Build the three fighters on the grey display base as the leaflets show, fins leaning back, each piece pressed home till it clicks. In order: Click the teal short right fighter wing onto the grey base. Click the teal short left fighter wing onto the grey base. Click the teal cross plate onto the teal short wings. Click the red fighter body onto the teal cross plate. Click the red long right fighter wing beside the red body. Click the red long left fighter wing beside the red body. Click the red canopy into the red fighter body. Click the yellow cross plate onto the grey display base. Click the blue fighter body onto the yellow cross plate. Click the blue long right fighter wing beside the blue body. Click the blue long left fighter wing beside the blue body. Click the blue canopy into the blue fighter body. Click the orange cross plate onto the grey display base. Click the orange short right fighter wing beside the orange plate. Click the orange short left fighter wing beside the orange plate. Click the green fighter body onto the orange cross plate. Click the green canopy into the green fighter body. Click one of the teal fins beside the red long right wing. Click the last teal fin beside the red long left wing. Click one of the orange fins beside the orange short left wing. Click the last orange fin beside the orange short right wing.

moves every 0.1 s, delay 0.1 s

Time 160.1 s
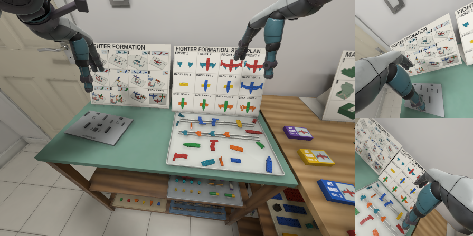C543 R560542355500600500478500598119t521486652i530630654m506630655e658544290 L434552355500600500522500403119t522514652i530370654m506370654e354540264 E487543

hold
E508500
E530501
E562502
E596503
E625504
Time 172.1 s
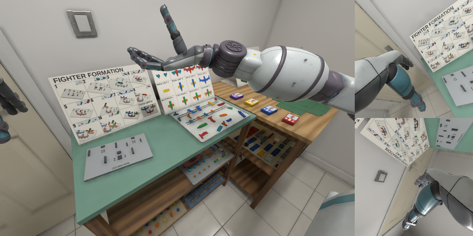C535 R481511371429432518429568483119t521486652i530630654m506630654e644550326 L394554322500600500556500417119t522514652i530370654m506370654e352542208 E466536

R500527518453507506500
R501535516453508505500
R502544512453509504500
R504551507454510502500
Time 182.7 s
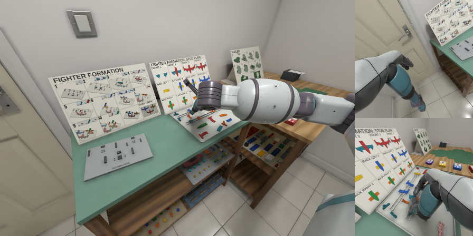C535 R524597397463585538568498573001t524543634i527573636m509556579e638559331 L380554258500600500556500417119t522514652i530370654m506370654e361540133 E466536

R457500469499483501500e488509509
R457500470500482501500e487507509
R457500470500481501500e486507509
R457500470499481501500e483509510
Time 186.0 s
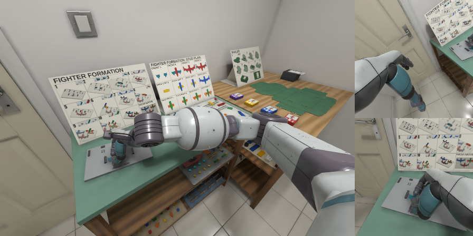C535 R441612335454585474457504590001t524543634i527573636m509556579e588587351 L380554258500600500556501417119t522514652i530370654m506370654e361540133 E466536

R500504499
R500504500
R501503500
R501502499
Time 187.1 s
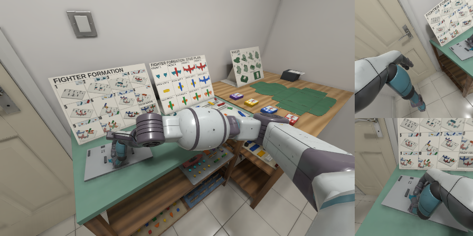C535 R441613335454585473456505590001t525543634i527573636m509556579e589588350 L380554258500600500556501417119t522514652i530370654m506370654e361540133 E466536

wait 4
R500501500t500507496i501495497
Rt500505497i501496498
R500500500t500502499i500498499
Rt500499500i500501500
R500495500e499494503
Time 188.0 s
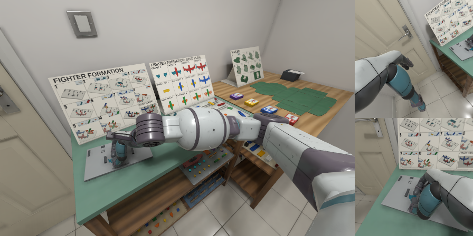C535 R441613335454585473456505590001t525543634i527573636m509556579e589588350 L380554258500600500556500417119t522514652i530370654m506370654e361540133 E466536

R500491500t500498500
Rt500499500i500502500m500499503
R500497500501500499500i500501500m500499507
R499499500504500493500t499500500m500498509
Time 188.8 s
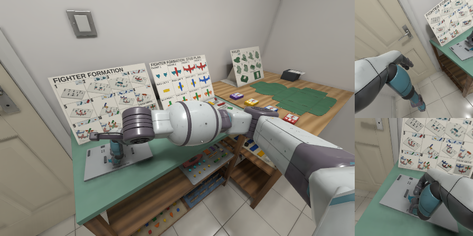C535 R441611335470594482457503590003t524541634i527575636m509554591e580583354 L380554258500600500556500417119t522514652i530370654m506370654e361540133 E466536

R499498499511500482500
R499498499510500482500m500500501
R498499498509500483500
R499499499506500489500
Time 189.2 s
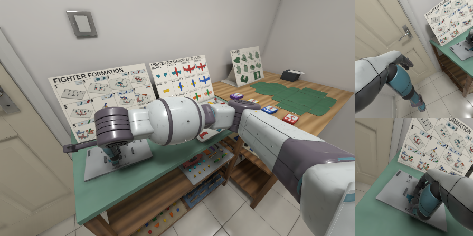C535 R442611335493600496457501590003t524541634i527575636m509554593e564577358 L380554258500600500556500417119t522514652i530370654m506370654e361540133 E466536

hold
hold
Rt500502500i500498500
Rt500505500i500495500
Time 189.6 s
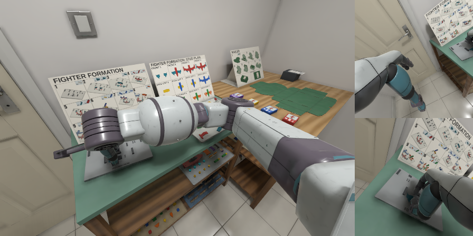C535 R442610335500600499457500590003t524541634i527575636m509554593e557575359 L380554258500600500556500417119t522514652i530370654m506370654e361540133 E466536

Ri500495500
Rt500504500i500495500
Rt500504500i501495500
Rt500504500i501495500
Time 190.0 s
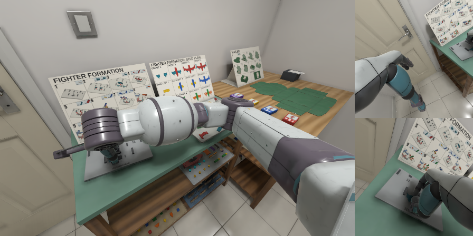C535 R442610335500600500457500590000t524546634i527570636m509554593e557575359 L380554258500600500556500417119t522514652i530370654m506370654e361540133 E466536

R500501500t500504500
R499504500t500500499i500499499e500498501
R500507500t500503498i500496498m500500498
R500509500t500502498i500497498m500500496
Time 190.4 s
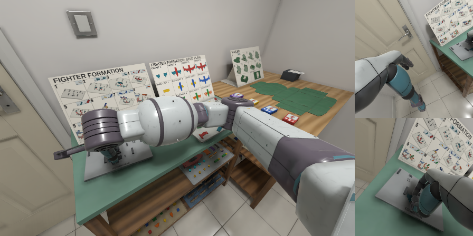C535 R442611335500600500457500590000t524549634i528566636m509554593e557575359 L380554258500600500556500417119t522514652i530370654m506370654e361540133 E466536

R500509500t501503499i501496499 L500500500
R500507499m500500496
R500507499t501505498i501495498m500500496
Rt501506497i501494498m500500496
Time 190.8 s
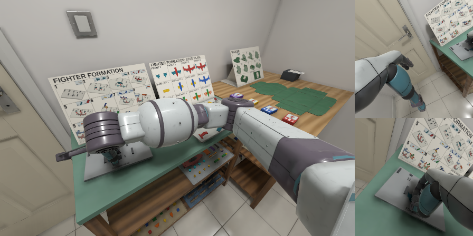C535 R442613336499600500457500590000t524549633i528565634m509554588e557575359 L380554258500600501556501417119t522514652i530370654m506370654e361540133 E466536

R500506499500499499500m500500496
R500506499m500500496
Rm500500496
Rm500500496
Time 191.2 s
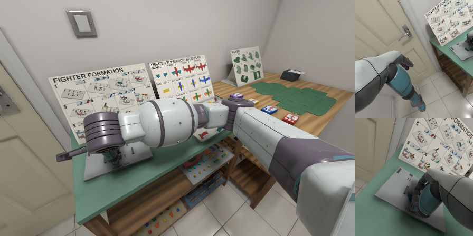C535 R442613336500600500457500590000t524550632i529564634m509554583e558575359 L380554258500600500556501417119t522514652i530370654m506370654e361540133 E466536

R500504498m500501497
R500501498i500495499
R500499499t501503499i500498500m500500502
R500495499t500499500i499503500m500500507
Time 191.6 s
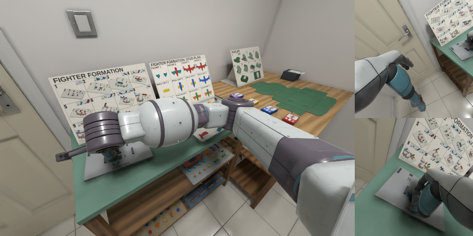C535 R442612335500600500457500590000t524549633i528564634m509555580e558575359 L380554258500600500556500417119t522514652i530370654m506370654e361540132 E466536

R500489500t500496501i499507501m500502510
R501482501t500496500m500501509
R506476505500502500500m500500503e502486503
R513472510500505500500m500500502e506483503
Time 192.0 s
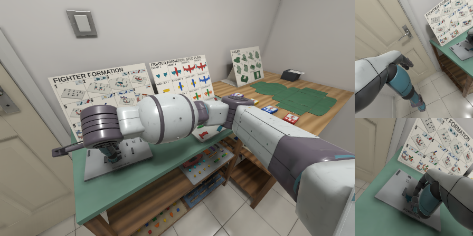C535 R442607335500600500457500590000t524546633i527571636m509556590e557574359 L380554258500600500556500417119t522514652i530370654m506370654e361540133 E466536

R524475518500510500500t500496500i499504500m500499502e519475505
R535481525501515500500t500495501i499505500m500499503e529468505
R541487531501519500500e536459504
R544493532501521500500t500497500e538458502
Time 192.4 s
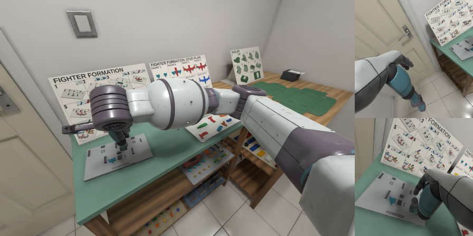C535 R454598344499600501472499596002t524542633i526575636m509555592e565564361 L380554258500600500556500417119t522514652i530370654m506370654e361540132 E466536

R544497533501523499500e536462500
R544499532501525499500e532464498
R544499533501526499500e528461496
R544500533501527499500e526461495
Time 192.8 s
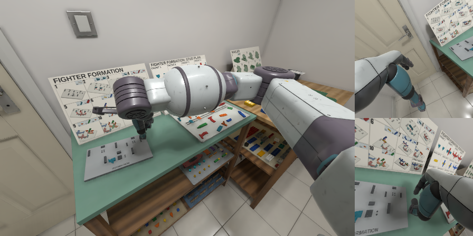C535 R472597357499600502506498600005t524540633i526576636m509554593e580548361 L380554258500600501556501417119t522514652i530370654m506370654e361540132 E466536

R544499533501527499500e521461493
R544499533501527498500e518461492
R544499533501527498500e517464491 Le500499499
R544500533501526498500e515467491
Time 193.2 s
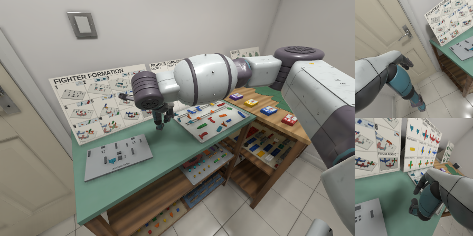C535 R490598371501600503543497590005t524540633i526576636m509554593e590534358 L379555258500600500556500417119t522514652i530370654m506370654e361541132 E466536

R544502533501525498500e517477491
R543498534501523499500e517490492 Le500500500
R543503532500520498500e520502493
R540506530501517498500e518506494 Le501496498
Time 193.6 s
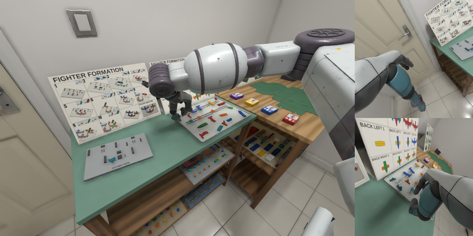C535 R509597385503600503572496570005t524540633i526576636m509554593e599523354 L380554258500600501556501417119t522514652i530370654m506370654e361541133 E466536

R532514524501513498500e512510497
R522517518501509499500e508508498
R512520509500505499500
R505516504
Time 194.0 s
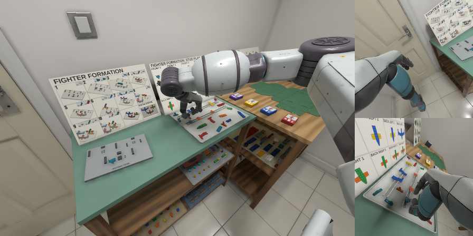C535 R521604394504600502582495557005t524540633i526576636m509554593e604527352 L380555258500600500556500417119t522514652i530370654m506370654e361540132 E466536

R501508501
hold
hold
R500500500
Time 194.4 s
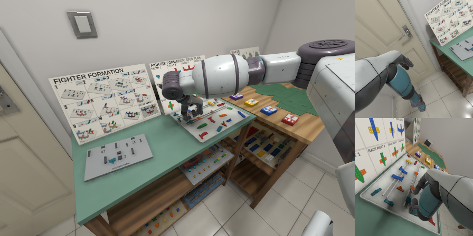C535 R522607394505600502583495556005t524540633i526576636m509554593e604529353 L380555258500600500556500417119t522514652i530370654m506370654e361540132 E466536

hold
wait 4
R497504504
R495508508500499501500
R495512509
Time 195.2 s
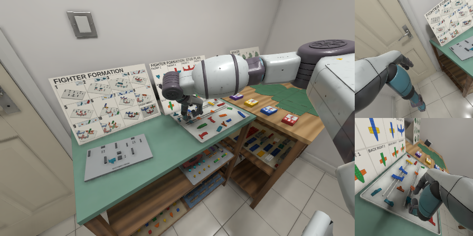C535 R522607395505600503583494556005t524540633i526576636m509554593e604529353 L380555258500600500556501417119t522514652i530370654m506370654e361540132 E466536

R496513507501499501500
R498511503
R499508501
R500505500
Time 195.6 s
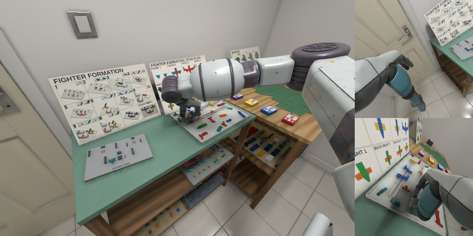C535 R520612398504600503582495557005t524540633i526576636m509554593e602531354 L380555258500600500556500417119t522514652i530370654m506370654e361540132 E466536

R500504500
hold
R500501500
Rt500503500i500498499
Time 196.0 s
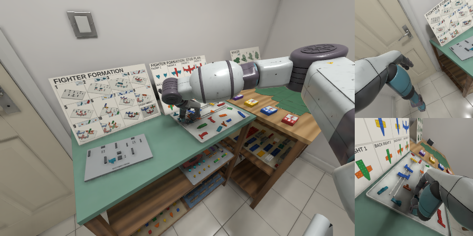C535 R520614398504600503582495557005t524540633i526576636m509554593e602532354 L380555258500600500556500417119t522514652i530370654m506370654e361540132 E466536

Rt500506500i501495500
Ri501495500
Rt500504500i501495500
Rt500500499i500498498
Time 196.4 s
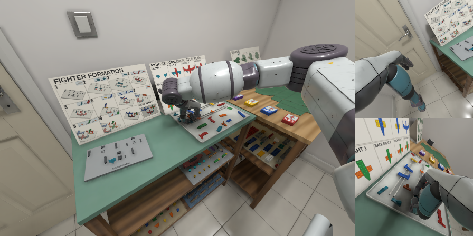C535 R520614398504600503582495557000t524543634i527574637m509554593e602532354 L380555258500600500556500417119t522514652i530370654m506370654e361540132 E466536

Rt501502498i501496497m500500497
Rt501503498m500499496
Rt501505498i501496498
Rm500500496
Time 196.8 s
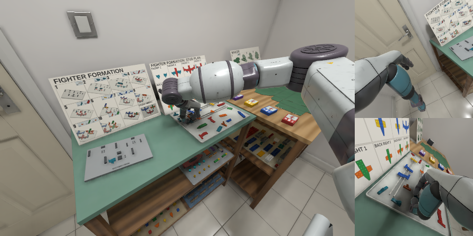C535 R520614398504600503582495557001t524542633i527573635m509554590e602532354 L380555258500600500556500417119t522514652i530370654m506370654e361540132 E466536

Rm500500496
Rm500500496
R500499500m500500496
R500493500e500494500
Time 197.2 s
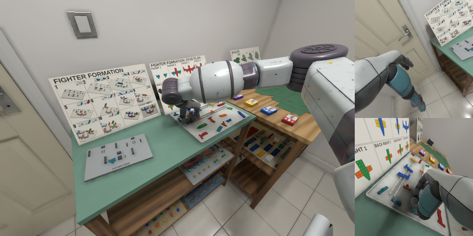C535 R520614398504600503582495557000t524543633i527573635m509554585e602532354 L380555258500600500556500417119t522514652i530370654m506370654e361540132 E466536

R499485499m500500496e499492499
R494477496500498500500e499490499
R489473490499495500500m500501497e498489499
R479473482499490500500e495486500
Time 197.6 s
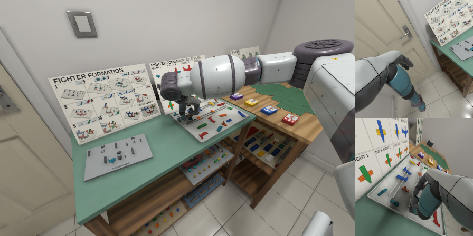C535 R518607397504600503581495559000t524543634i527573635m509554581e602529353 L380554258500600500556500417119t522514652i530370654m506370654e361540132 E466536

R470477475500486500500
R464483470500483500500m500501499
R461490467499480501500e484490504
R460496466499478501500
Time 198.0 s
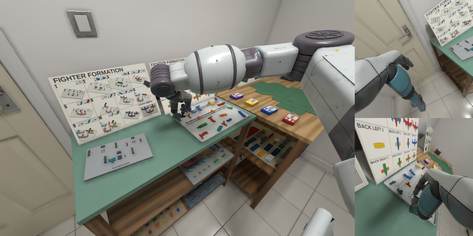C535 R506597386503600504567495574001t524543634i527573635m509555579e599524354 L380554258500600500556501417119t522514652i530370654m506370654e361540133 E466536

R460497466499476501500
R460500466498475501500e483494504
R459500467498474501500e482494504
R459500466498474501500e482494504
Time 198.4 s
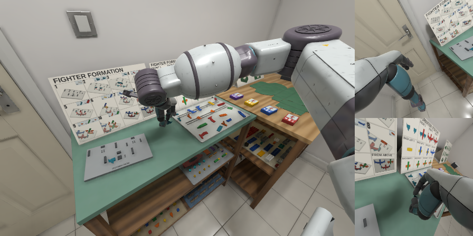C535 R489597371501600503537497593001t524543634i527573635m509556579e591521356 L380554258500600500556500417119t522514652i530370654m506370654e361540132 E466536

R459500466498474502500e481495503
R459500466498475502500
R460501466498476501500
R459502466498477501500e475499505
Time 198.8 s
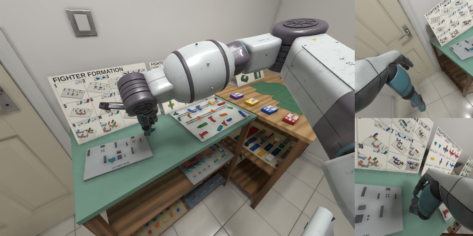C535 R472596357500600501501499600001t524543634i527573635m509556579e582517358 L380553258500600500556501417119t522514652i530370654m506370654e361540133 E466536

R460505467498478501500e472499504
R462510469498481501500e468500503
R466518472499485501500e468506504
R474522480499490501500e474510504
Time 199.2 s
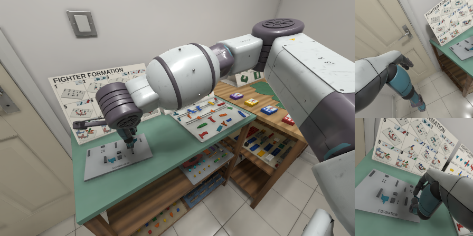C535 R456599343500600499472501596001t524543634i527573635m509556579e569517360 L380554258500600500556500417119t522514652i530370654m506370654e361540133 E466536

R484525488499494501500e483514504
R493523495499497501500e492513503
R498516499
R500510499
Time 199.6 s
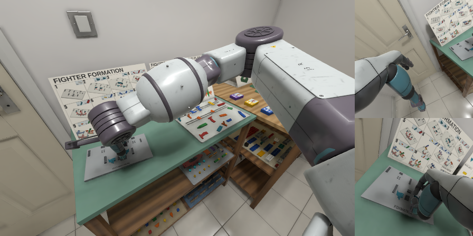C535 R450609339500600499465501594001t524543634i527573635m509556579e560522361 L380554258500600500556500417119t522514652i530370654m506370654e361540132 E466536

R500503500
hold
hold
hold
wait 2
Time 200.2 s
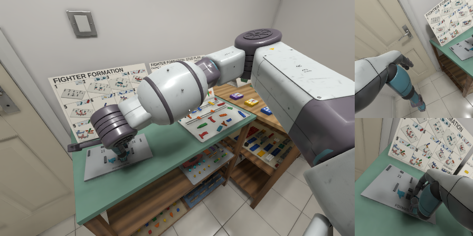C535 R450610339499600499465501594001t524543634i527573635m509556579e560523361 L380554258500600500556500417119t522514652i530370654m506370654e361540132 E466536

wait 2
R500503501
R500505501500501499500
R500506501
R500505500500501499500
R500505500
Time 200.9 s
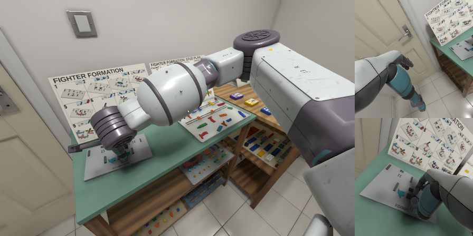C535 R450612339500600499466501594001t524543634i527573635m509556579e559524361 L380554258500600500556500417119t522514652i530370654m506370654e361540132 E466536

R500504500
R500503499
hold
R499502499
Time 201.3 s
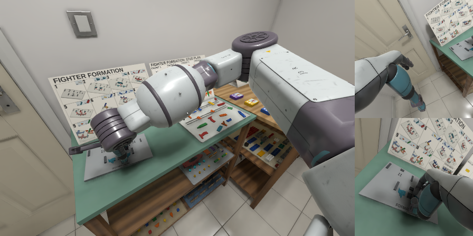C535 R450613339501600499466501594001t524543633i527573635m509556579e559525362 L380554258500600500556501417119t522514652i530370654m506370654e361540133 E466536

R499502500
hold
R500501501
hold
R501501501
hold
R500501500
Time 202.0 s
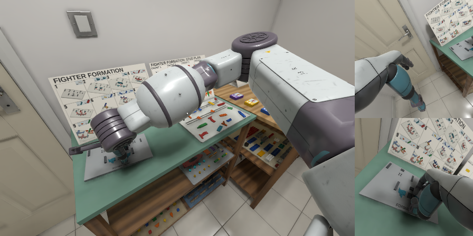C535 R450613339501600499466501594001t524543633i527573635m509556579e559525362 L380554258500600500556501417119t522514652i530370654m506370654e361540133 E466536

hold
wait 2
Rt501507496i500495498
Rt501505498i500496499
R500500500t500502499i500499499
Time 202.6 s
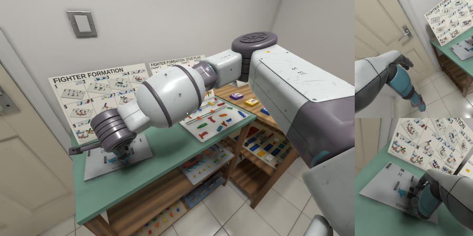C535 R450613339501600499466501594001t524543633i527573635m509556579e559525362 L380554258500600500556501417119t522514652i530370654m506370654e361540133 E466536

Rt500499500i501500500
R500497500i500501500
R500493500501499500500t500498500
R503494501501494501500t500499500i500502500m500499502e510493499
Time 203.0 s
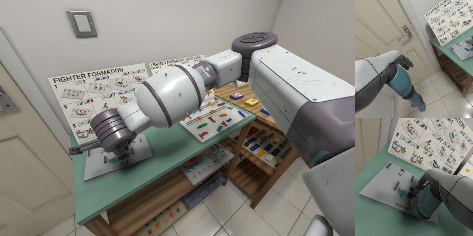C535 R450613339501600499466502594002t524542633i527573635m509556579e559525362 L380554258500600500556500417119t522514652i530370654m506370654e361540132 E466536

R505498502501490501500m500499507e517496499
R505500502500492501500i500501500m500498509
R502500501500497501500m500499509
Rm500500507
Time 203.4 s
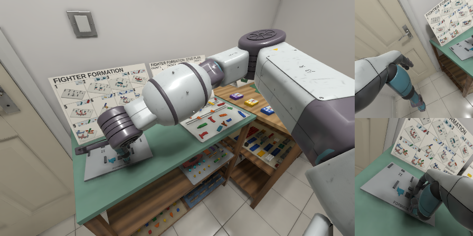C535 R451612339500600500457500590003t524541633i527575636m509554585e563524361 L380554258500600500556501417119t522514652i530370654m506370654e361540132 E466536

Rt500502500i500498500m500501505
Rt500505500i500495500
Ri500495500
Rt500504500i500495500
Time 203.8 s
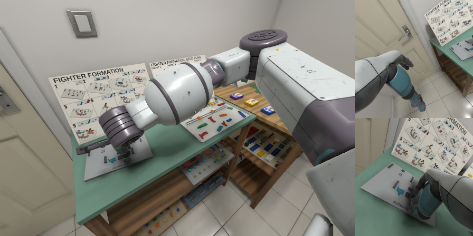C535 R451611339499600500457500590001t524543633i527573636m509554592e564524361 L380554258500600500556500417119t522514652i530370654m506370654e361540132 E466536

Rt500503500i500495500
Rt500503500i501495500
Rt500504500
R500501500t500504500
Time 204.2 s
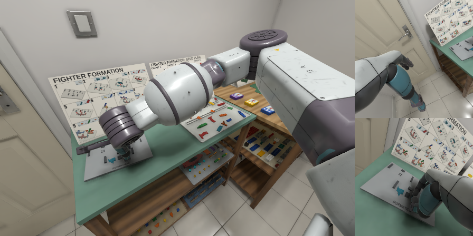C535 R451611339499600500457500590000t524547633i527567636m509555592e564524361 L380554258500600500556500417119t522514652i530370654m506370654e361540132 E466536

R500502500t500501499i500498499
Rt500501498i500497498m500500498
R500502500m500499496
R500505500t501502499
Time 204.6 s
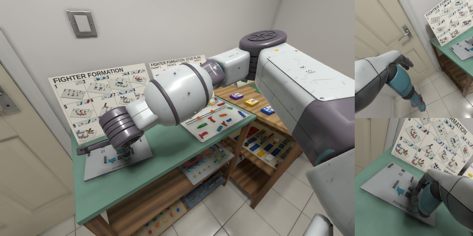C535 R451612339499600500457500590000t524549633i528566636m509555592e564524361 L380554258500600500556500417119t522514652i530370654m506370654e361540132 E466536

R500508500m500500496
Rm500500497
Rt501504499i501496499
R500506500t501506498i501494498m500500496
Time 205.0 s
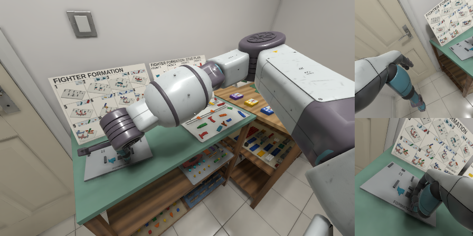C535 R451613340499600500457499590000t524549632i528565634m509554587e564525362 L380554258500600501556501417119t522514652i530370654m506370654e361540133 E466536

hold
Rm500500496
Rm500500496
hold
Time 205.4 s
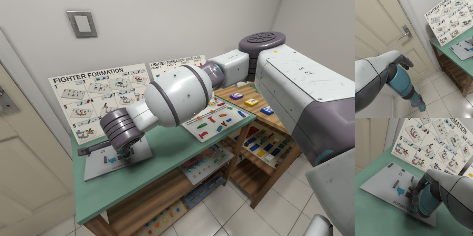C535 R451613340499600500457499590000t524549632i528564634m509554583e564525362 L380554258500600500556501417119t522514652i530370654m506370654e361540133 E466536

R501504499m500501497
R501501499
R501498499t501503499i500498500m500500502
R500495499t500499500i499503500m500500507
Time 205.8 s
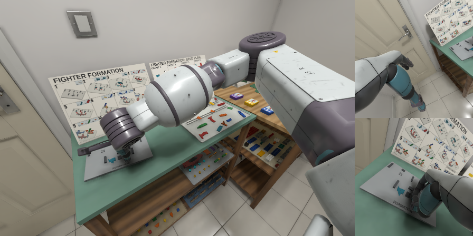C535 R451613340499600500457499590000t524549633i528564634m509555579e564525362 L380554258500600500556500417119t522514652i530370654m506370654e361540132 E466536

R500489500t500496501i499507501m500502510
R501483501m500499510e505488498
R507477503m500499506e512483496
R514473506500498500500t500499500m499499504
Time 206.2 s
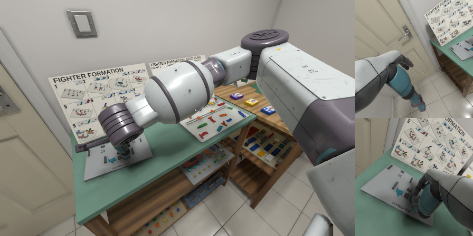C535 R451609340499600500457500590000t524546633i527570635m509556589e565523361 L380554258500600500556500417119t522514652i530370654m506370654e361540132 E466536

R527475512499497499500t500496500i499504500
R538480518499496499500
R546487522499495500500e565502485
R549493522499494500500t500498500e569506481
